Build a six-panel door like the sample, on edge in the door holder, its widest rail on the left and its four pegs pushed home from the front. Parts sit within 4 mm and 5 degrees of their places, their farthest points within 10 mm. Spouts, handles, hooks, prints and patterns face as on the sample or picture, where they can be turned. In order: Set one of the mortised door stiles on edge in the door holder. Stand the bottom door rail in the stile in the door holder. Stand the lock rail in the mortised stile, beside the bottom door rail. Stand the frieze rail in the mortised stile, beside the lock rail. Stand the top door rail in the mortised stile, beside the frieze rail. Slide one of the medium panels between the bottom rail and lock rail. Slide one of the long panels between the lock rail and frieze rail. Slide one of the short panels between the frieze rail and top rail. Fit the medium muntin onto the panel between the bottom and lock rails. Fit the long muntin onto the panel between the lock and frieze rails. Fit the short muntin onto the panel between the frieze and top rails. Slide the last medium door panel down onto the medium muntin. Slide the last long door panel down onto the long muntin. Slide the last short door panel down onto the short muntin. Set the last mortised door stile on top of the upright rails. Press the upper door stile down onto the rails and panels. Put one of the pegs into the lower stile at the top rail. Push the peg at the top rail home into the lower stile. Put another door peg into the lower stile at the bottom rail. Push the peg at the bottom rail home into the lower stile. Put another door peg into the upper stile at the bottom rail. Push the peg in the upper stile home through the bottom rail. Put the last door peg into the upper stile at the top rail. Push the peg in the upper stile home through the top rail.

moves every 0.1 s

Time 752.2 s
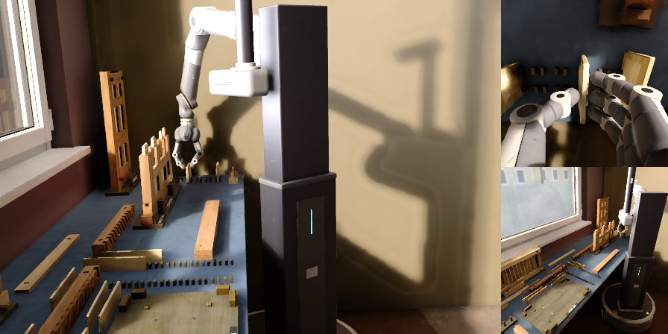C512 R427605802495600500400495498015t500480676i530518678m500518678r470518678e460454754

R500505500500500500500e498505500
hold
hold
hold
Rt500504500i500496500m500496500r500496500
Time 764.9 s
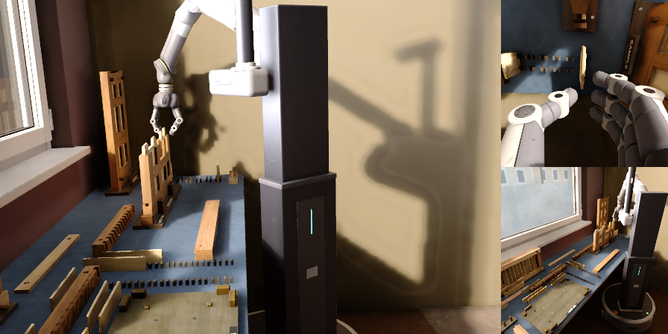C512 R406569803495600499400495497020t500477676i530521678m500521678r470521679e458434744

R498551504
R498549498
R498543496
R498532495
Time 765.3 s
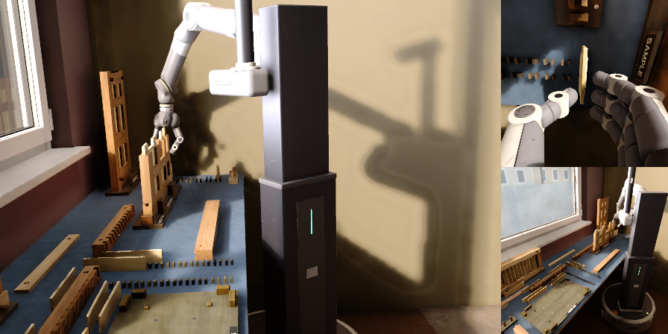C512 R406589803496600499400496497020t500477676i530521678m500521678r470521679e455451749

R499521496
R500510498
R500502499500500500500
hold
hold
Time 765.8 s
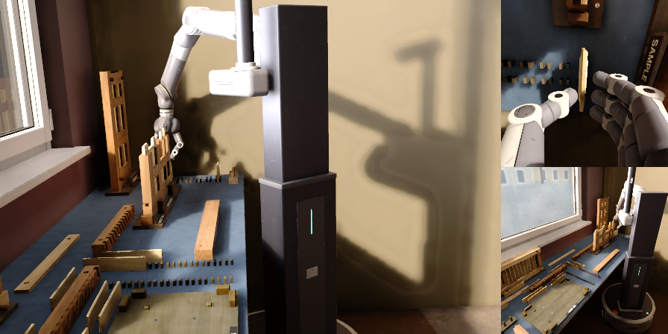C512 R405593802495600499400495497020t500477676i530521678m500521678r470521679e454455749

hold
R500500500
R500503500t500502499i500499499m500499499r500498499
R500509499t500506498i500497499m500497499r500496499
R500514499501501500500t500502499i500499500m500499500r500498499
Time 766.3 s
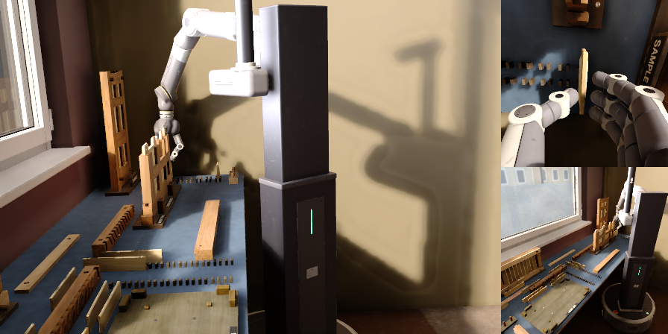C512 R405596802495600499400495497016t500480675i530519677m500519677r470518678e454456749

R500516499t500505498i500497499m500497499r500497499
R500516499t500508497i500496499m500496499r500495498
R501515500t500509497i500495499m500495499
R500513501i500496499m500496499r500496499
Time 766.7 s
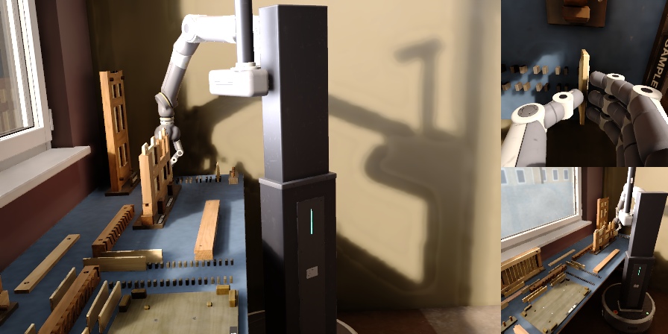C512 R406603802496600500400496498005t500487673i530515677m500515677r470514676e453462750

R500511500t500494503i500502501m500502501r500504502
R500508499t500491504
Rt500489505i500504502m500504502r500505502
Rt500494502i500502501m500502501r500502501
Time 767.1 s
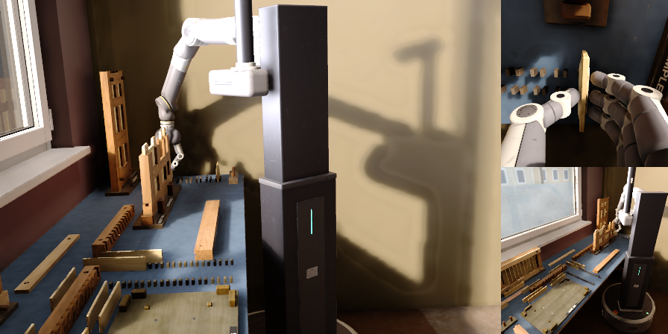C512 R405606801495600500400495498015t500479676i530518678m500518678r470518678e453465750

Rt500499500
Rr500499500
hold
hold
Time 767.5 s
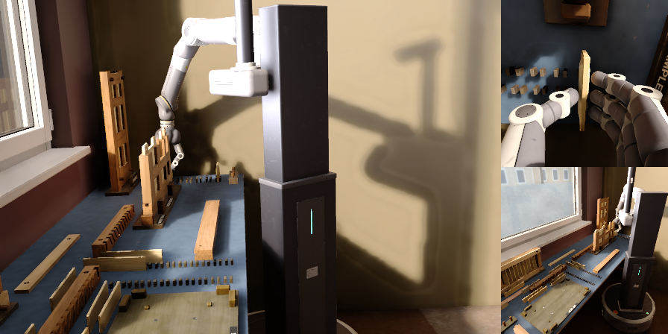C512 R405606801495600500400495498016t500479676i530518678m500518678r470518678e453465750

hold
hold
Rt500504500i500496500m500496500r500495500
Rt500505500i500495500m500495500r500494500
Ri500495500m500495500r500494500
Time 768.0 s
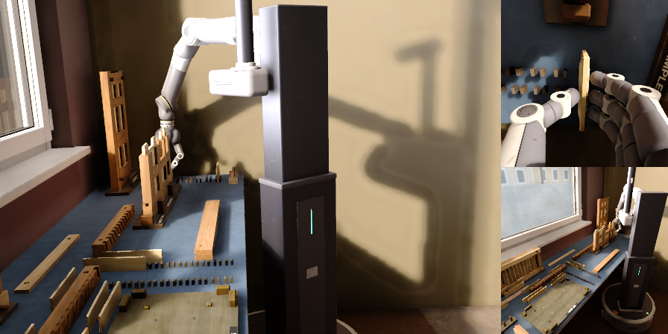C512 R405606801495600500400495498011t500482676i530516678m500516678r470515679e453465750

Rt500505500i500494500m500494500r500494500
Rt500500501i500495500m500495500r500499499
Rt500499500i500494500m500498500
Rt500505498i500498499m500498499r500496499
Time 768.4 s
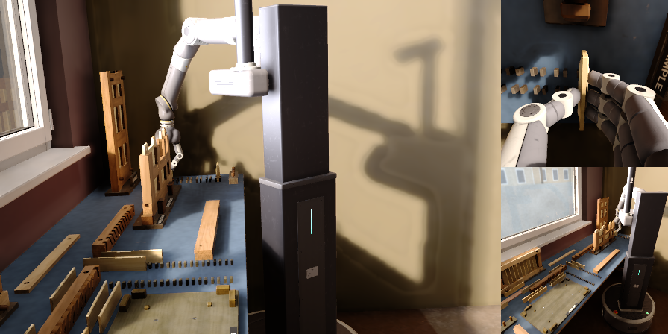C512 R405605801495600500400495498007t500482677i530511679m500512679r470512678e453464750

Rt500511496i500497498m500497498r500494498
Rt500514494i500496497m500495497r500493498
hold
Ri500494498m500494498r500492498
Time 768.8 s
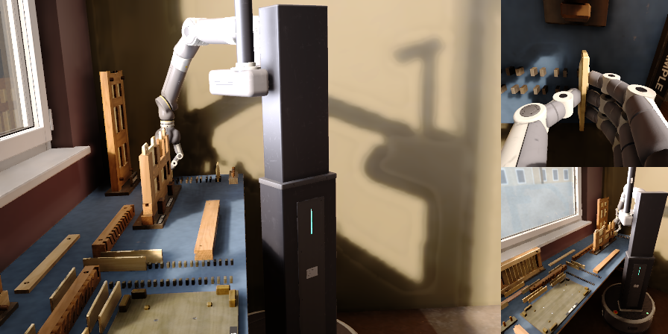C512 R405606801495600500400495498004t500484676i530512678m500512678r470511678e453465750

Ri500494498r500492497
hold
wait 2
R500492500
R500481500500501500500
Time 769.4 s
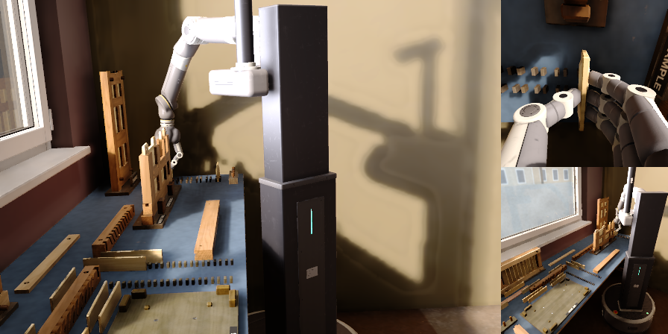C512 R405603801495600500400495498004t500484676i530512678m500511678r470511678e453463750

R500468500500504500500
R501459499499508500500e498466490
R501456498499512499500e498464487
R500457496499516499500e498466486
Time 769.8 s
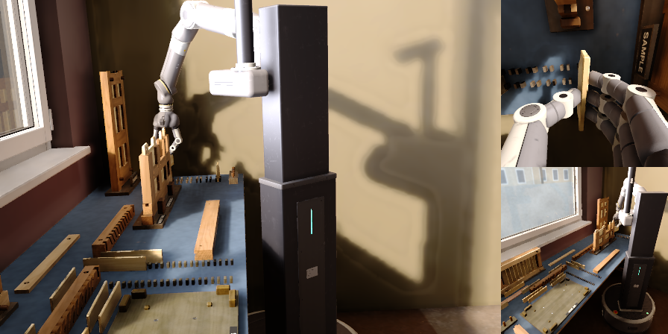C512 R406586801495600500401495513004t500484676i530512678m500512678r470511678e453449746

R501458497499518499500
R501459496499518499500
R501461496499518499500
R500462495499518499500
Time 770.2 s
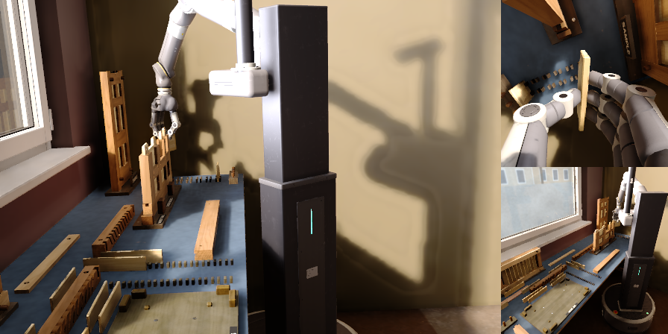C512 R406568799496600501409496540004t500484676i530512678m500512678r470511678e453435739

R501465494499518499500
R501468493499518499500
R501471492499518499500
R500473490499517499500
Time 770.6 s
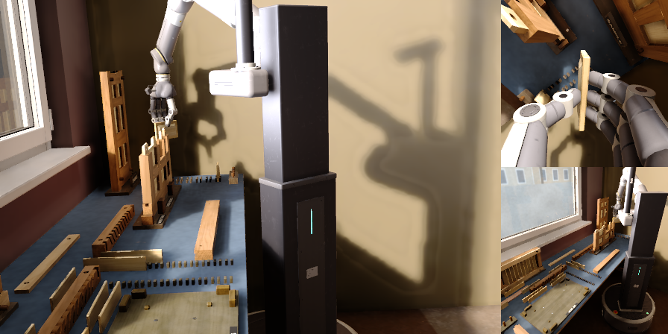C512 R407554796497600501424497564004t500484676i530512678m500512678r470511678e453425732

R501476489499517499500
R501479489499518499500
R501482487499518499500
R501483487500517499500
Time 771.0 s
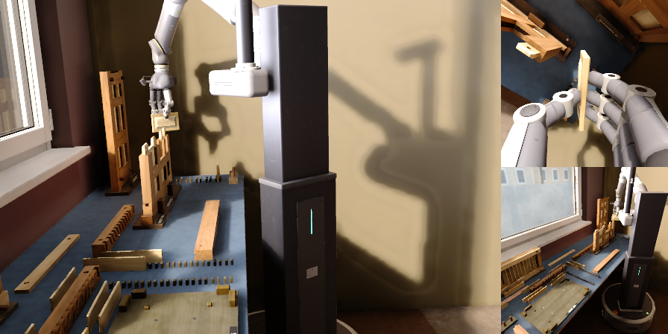C512 R407545790498600500444499583004t500484676i530512678m500512678r470511678e453418724

R501483486500518499500
R500483486499518499500
R501484486499517499500
R501486487500517499500
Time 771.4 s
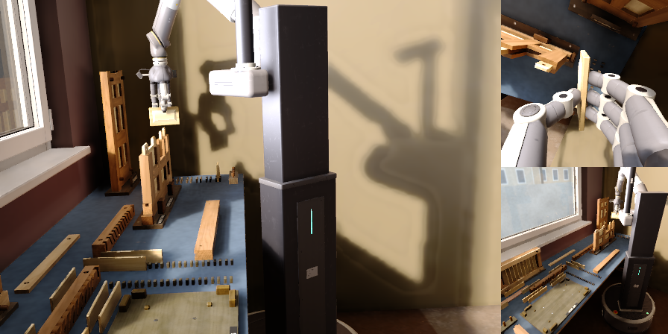C512 R408537784499600500469499595004t500484676i530512678m500512678r470511678e452412717

R500487485500518499500
R501487484499518499500
R501488484500518499500
R501490484500518499500
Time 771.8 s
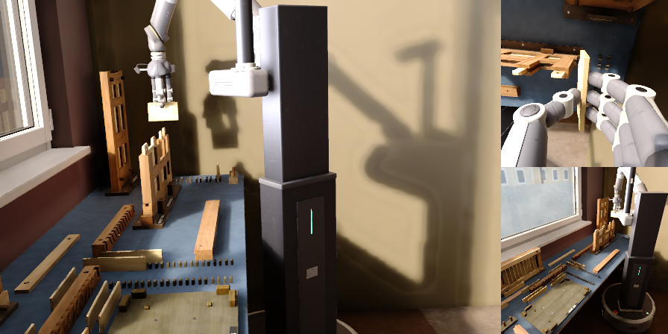C512 R408532777501600501497499600004t500484676i530512678m500512678r470511678e452408709

R500491483500517499500
R501491483500517499500
R501492483500518499500
R501494482500518500500e497495482
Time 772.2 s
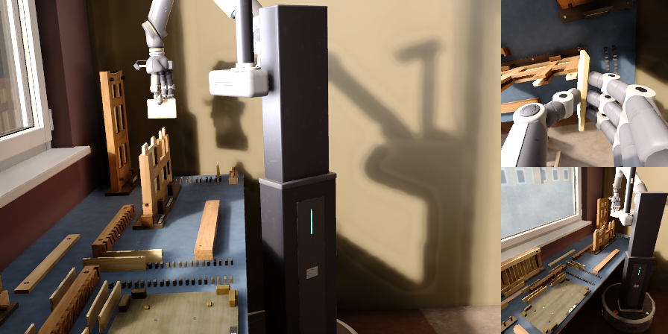C512 R409528769501600500525499597004t500484676i530512678m500512678r470511678e452404701

R501495482500518500500
R500496481500518499500
R501496481500517499500
R501496481500517499500
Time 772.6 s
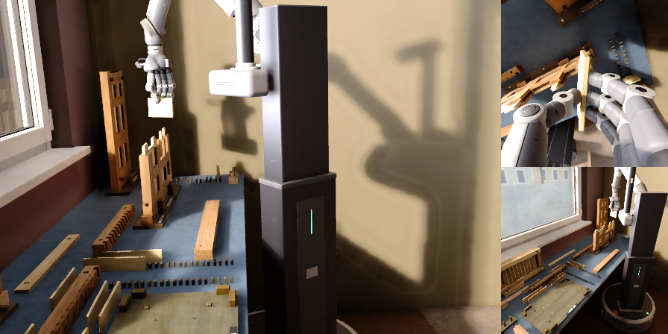C512 R409527761502600500551499586004t500484676i530512678m500512678r470511678e452402693

R501497481500518499500
R501497480500518499500
R500498479500517499500
R501499478500518499500t500511496m500495498r500491496
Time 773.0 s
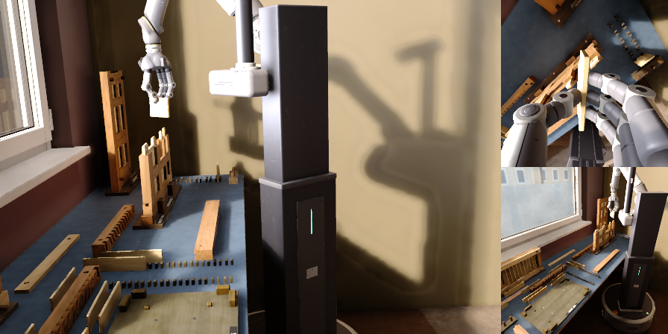C512 R410526751503600500573498569004t500484676i530512678m500512678r470511678e452400685

R501500477500518499500
R501501475501517499500
R500502474501517499500
R501503473500518499500
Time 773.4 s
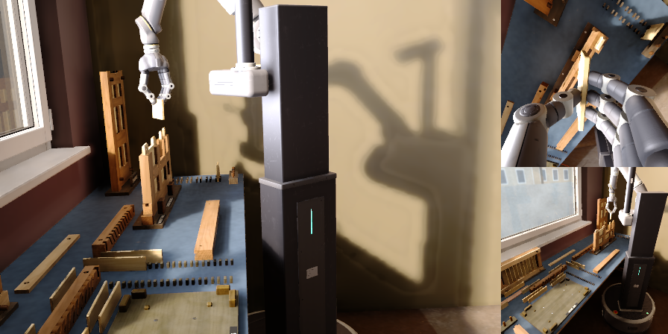C512 R411526740504600500589496546004t500484676i530512678m500512678r470510678e453399676

R501504473500518499500
R500505472501518499500
R500505470501517499500
R501505470500517499500
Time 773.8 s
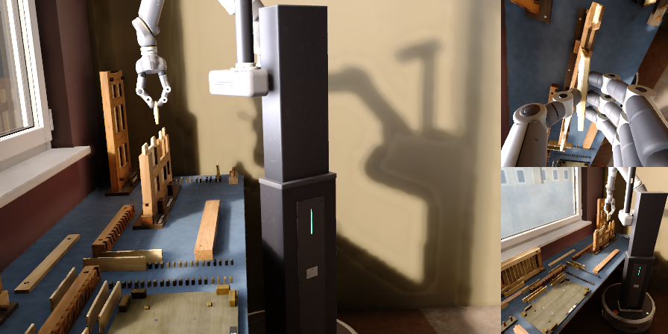C512 R411529727505600500598495520004t500484676i530512678m500512678r470510678e454399666

R501508474500516500500e498505477
R501511478501514500500e496507479
R501514486500509499500
R500515494
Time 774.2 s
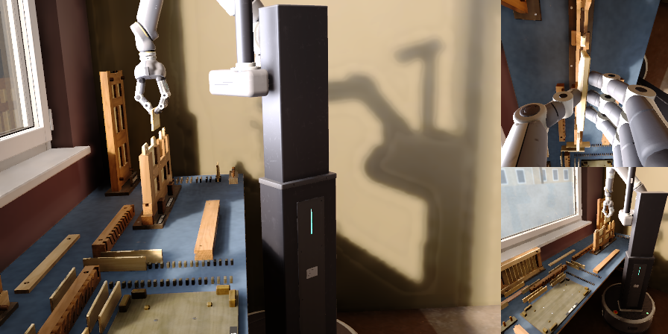C512 R412534719506600499600494502004t500484676i530512678m500512678r470510678e453402658

R500510500500500500500
hold
hold
hold
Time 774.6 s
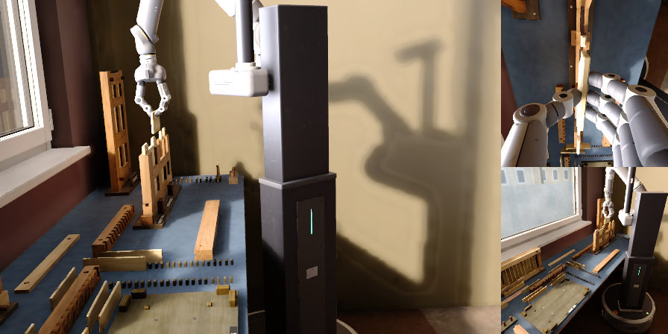C512 R412536719506600500600494502004t500484676i530512678m500512678r470510678e451403658

hold
R500505503500499500500
R501510504500498499500
R500513502
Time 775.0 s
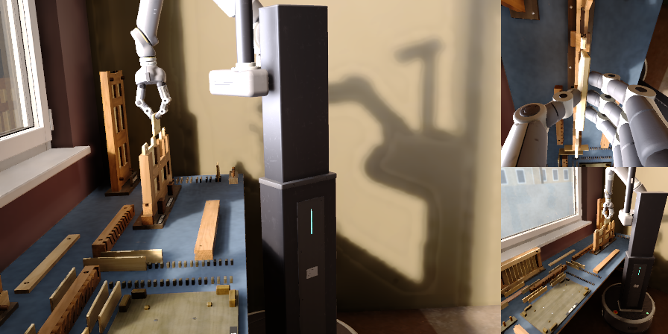C512 R412539720507600500600493504004t500484676i530512678m500512678r470510678e449405659

R500514501
R500515500
R501516500
R500514501
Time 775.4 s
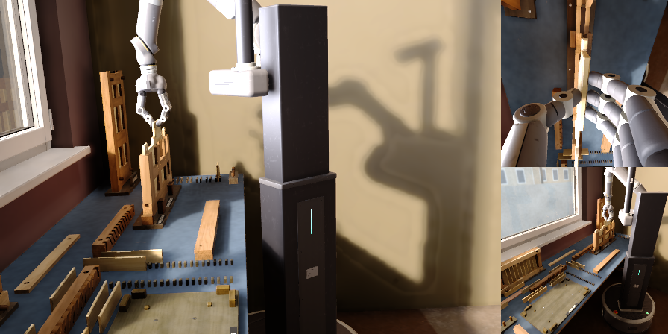C512 R412546720507600500600493504004t500484676i530512678m500512678r470510678e445408660

R500512500
R500515500
R501520500
R500525500
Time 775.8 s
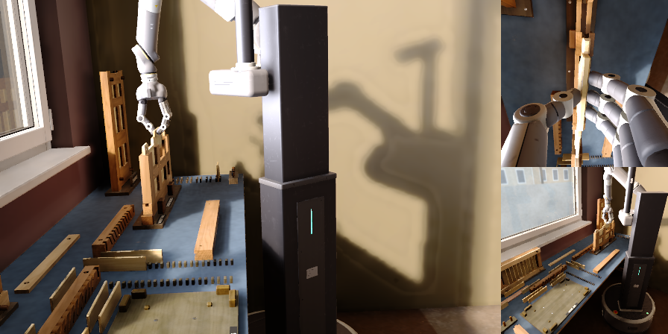C512 R412554720507600500600493504004t500484676i530512678m500511678r470510678e441413661

R500525500
R501520500
R501514500
R501509500
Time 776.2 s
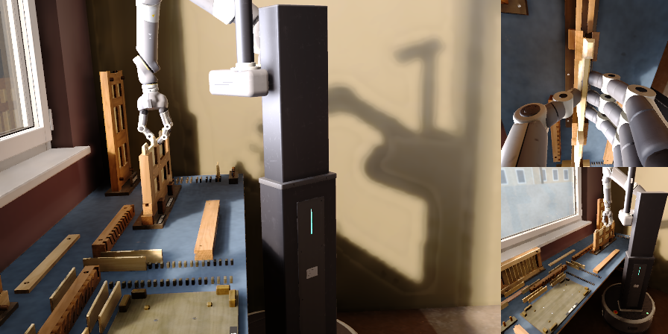C512 R412563720507600500600493504004t500484676i530512678m500511678r470510678e437418663

R500506500
R500503500
hold
R500501500
hold
Rt500509497i500495498m500497499r500494498
Rt500503499i500498499m500499499r500498499
Rt500499500i500501500m500501500r500501500
Rt500498500i500502500m500502500r500502500
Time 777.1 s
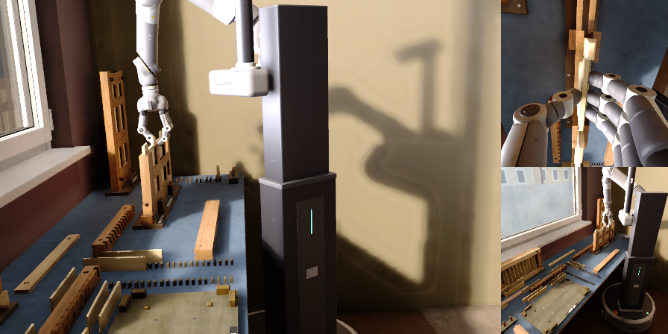C512 R412564720507600500600493504007t500483676i530513679m500513678r470512678e436419664

Rt500496500i500503500m500503500r500503500
Rt500496500i500504500m500504500r500504500
Rt500495500i500506500m500506500r500506500
Rt500498500i500504500m500504500
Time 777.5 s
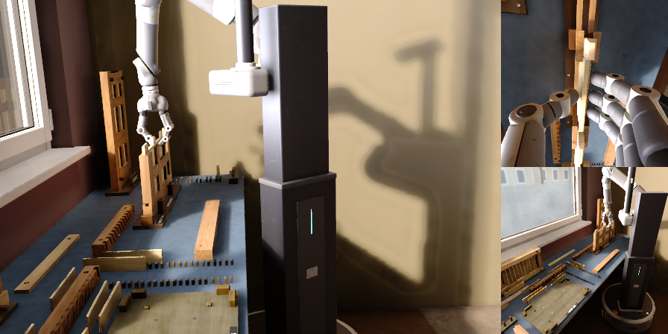C512 R412564720507600500600493504016t500478676i530518679m500517678r470516678e436419664

hold
hold
R500499500r500501500
R500494500
R501488500
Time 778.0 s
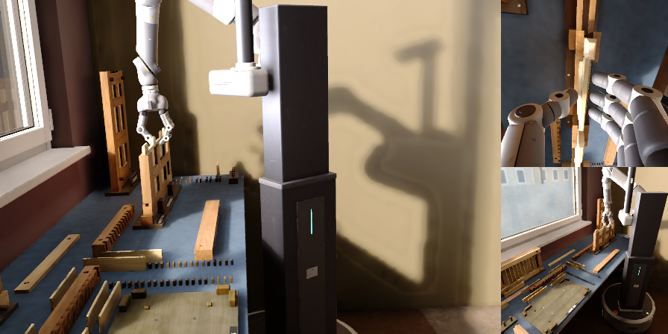C512 R411563720507600500600493504017t500478676i530519679m500519678r470519678e436419664

R501480500
R500474500
R500472500
R500474500
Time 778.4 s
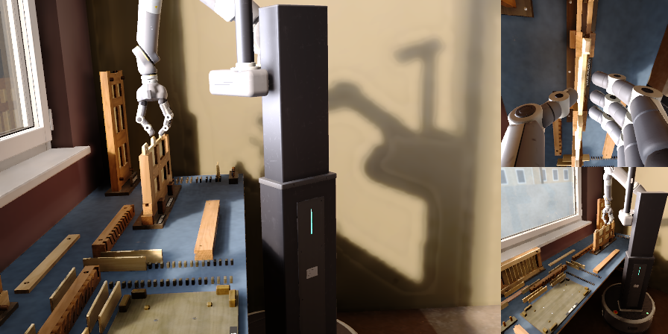C512 R412552720506600500600494504017t500478676i530519679m500519678r470519678e442412661

R500480500
R500487500
R500493500
R500498501
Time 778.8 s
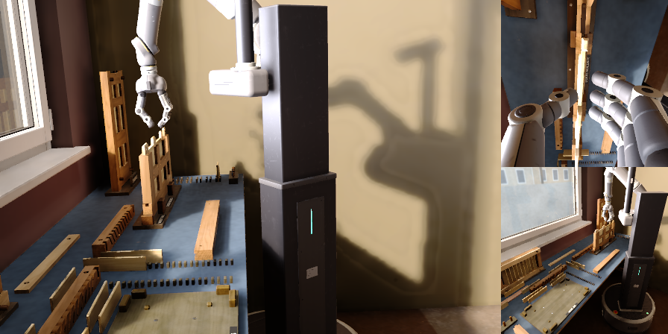C512 R412546720507600500600493504017t500478676i530519679m500519678r470519678e445408660

hold
hold
R504498506502498499500t500497500i500504500m500504500r500504500
R508496513504495497500t500489500i500512500m500513500r500512500
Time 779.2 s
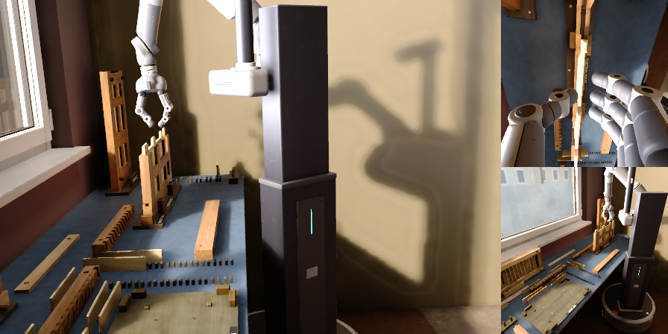C512 R412546721507600501600493505018t500478676i530520679m500519678r470520678e445408660

R514494521506492495500t500488500r500512500
R518493528507489494500
R521492533508487493500
R522491535509487493500
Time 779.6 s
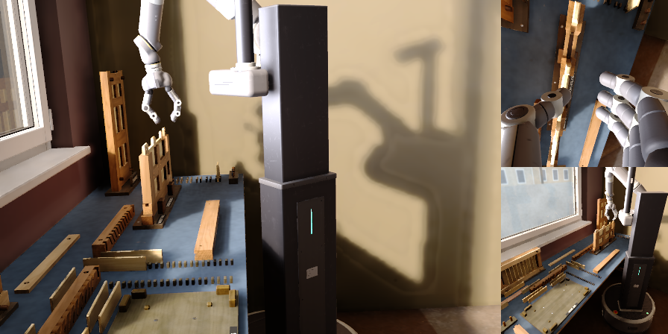C512 R420542734514598513597483520041t500467676i530531679m500531678r470531678e445409660

R521491535510486493500
R519491534510486492500
R517492533509486492500
R516493532508485492500
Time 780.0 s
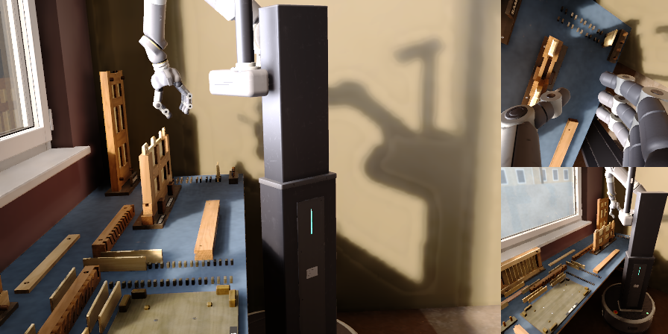C512 R428538750520593530588469537042t500466676i530531679m500532678r470531678e444410659

R514493531507484492500
R512493530507484493500
R511494528506484493500
R509495527506484493500
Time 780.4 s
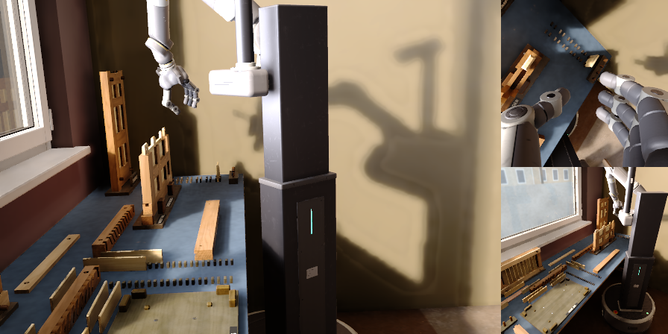C512 R433535763521587544572456553042t500466676i530531679m500532678r470531678e442411661

R506496527505484493500
R504496525504484493500
R503496524504484493500
R502497522504484494500
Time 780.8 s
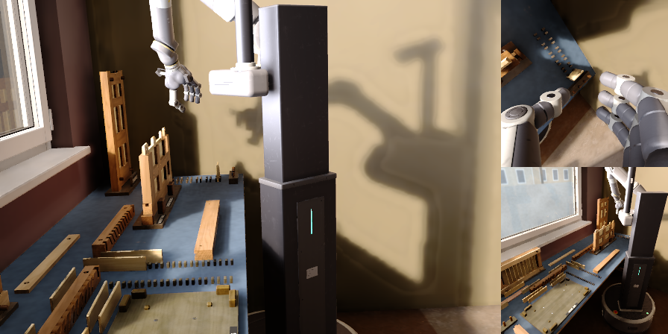C512 R435533775517582555552445566042t500466676i530531679m500532678r470531678e441412665

R502498521503483494500
R502499520502483493500
R501501518501484493500
R500503516500483494500
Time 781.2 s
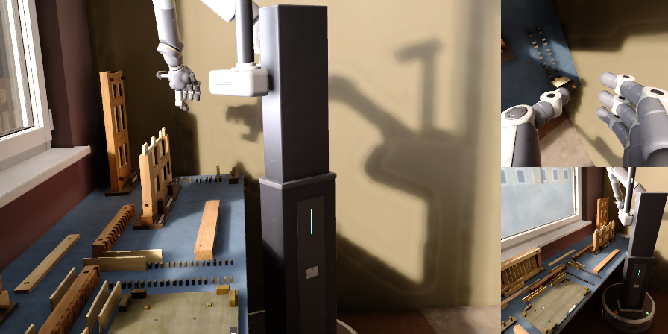C512 R435533785511578561527439574042t500466676i530531679m500532678r470531678e441411672

R500504514499483494500
R501505513499484493500
R500507511499483493500
R500508509498483494500
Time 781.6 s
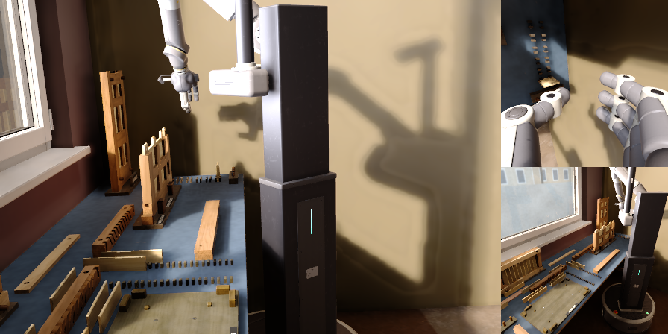C512 R434536790503578562500438579042t500466676i530531679m500532678r470531678e443409681

R500509507496484494500
R500511506495484493500
R500512505495484493500
R500513504495484494500
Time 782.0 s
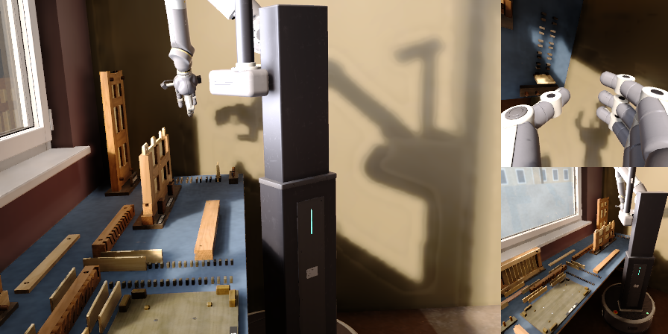C512 R434541793497582557473444579042t500466676i530531679m500532678r470531678e447407693

R501513503495484494500
R502513502494484493500
R503514501494485493500
R505516500493485493500
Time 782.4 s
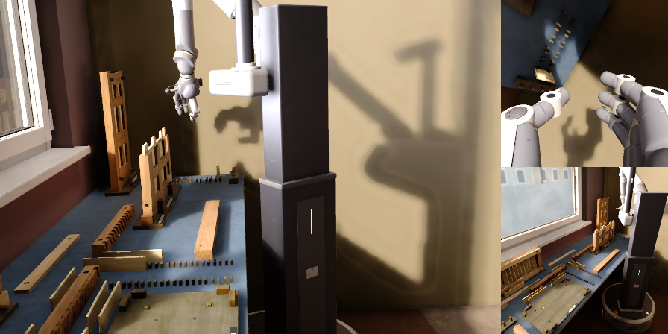C512 R434547794493587549449455573042t500466676i530531679m500532678r470531678e453405706

R506516499492485493500
R508516500492485493500
R510517498492485493500
R510518497491486493500
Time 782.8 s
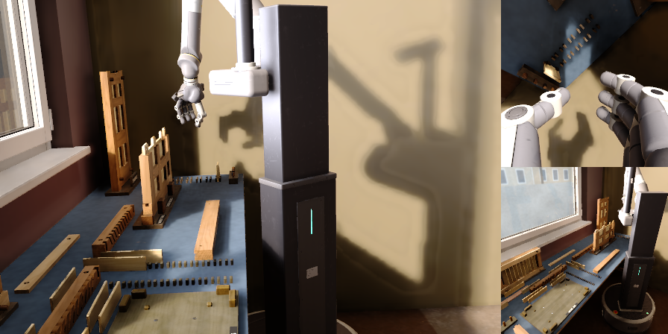C512 R438555793494593537428470562042t500466676i530531679m500532678r470531678e463406722

R511518496491486493500
R513518497491486493500
R514519497491487493500
R514520498491487492500
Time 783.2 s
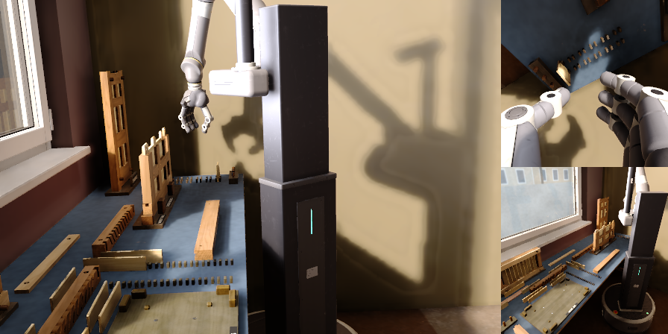C512 R443563792499597524413487548042t500466676i530531679m500532678r470531678e474410737

R515521499490486492500
R516522501490486492500
R518523503491487492500
R518524506491487492500
